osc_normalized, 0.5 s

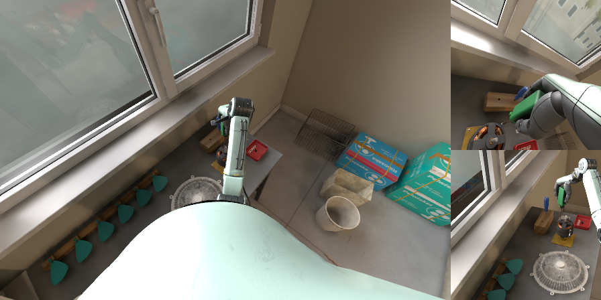R 680 -88 264, 0 0 -100, 99 14 0, 35, tips 19 29 148, 31 83 150, 8 84 150, -14 52 68. Base. Head -8 56. Camera 100 -9 934, 56 -7 -83, -13 -99 0

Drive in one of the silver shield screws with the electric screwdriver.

[-0.004, 0.001, 0.120, 0.000, 0.000, 0.000, 0.64, 0.000, 0.000, 0.000, 0.000, 0.000, 0.000, 0.000, 0.000, 0.000, 0.000, 0.000, 0.000, 0.000, 0.000, 0.000, 0.000, 0.000]
